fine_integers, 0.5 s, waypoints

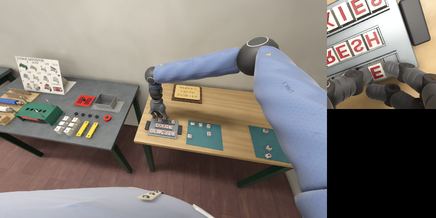R 638 242 36, 1 -6 -100, 26 96 -6, 3, tips 0 -25 177, 15 12 177, -15 -11 160. Base. Camera 130 25 799, 60 22 -77, 34 -94 0
63755,24249,3608,4117,30976,-917,300,0,-2503,17704,1517,1162,17689,-1517,-1069,15974,0,0,0

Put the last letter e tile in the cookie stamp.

63763,24208,3475,4124,30963,-940,904,0,-3062,17637,1517,1473,17679,-1517,-1071,15965,-3,20,1
